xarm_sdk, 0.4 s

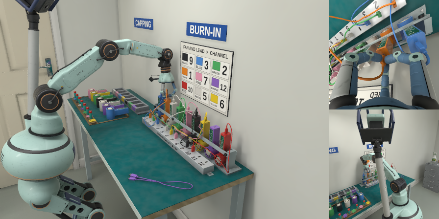R 613 -23 173, -3 -17 -98, 85 51 -11, 8, tips 0 -13 132, 9 5 128, -9 9 132. Base. Camera -121 -1330 683, 45 82 -37, 88 -48 -1
arm.set_servo_cartesian([613.5, -23.3, 173.0, -173.4, 7.7, 121.8])
arm.set_gripper_position(49)
arm.move_thumb(0.0, -13.1, 132.3)
arm.move_index(8.9, 4.8, 128.1)
arm.move_middle(-9.2, 9.1, 132.4)
base.move(0.0, 0.0, 0.0)

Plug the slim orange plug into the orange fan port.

arm.set_servo_cartesian([615.1, -23.7, 169.6, -173.4, 7.7, 124.3])
arm.set_gripper_position(3)
arm.move_thumb(0.0, -3.2, 126.4)
arm.move_index(3.4, 1.6, 124.8)
arm.move_middle(2.9, -1.8, 122.5)
base.move(0.0, -0.3, 0.0)
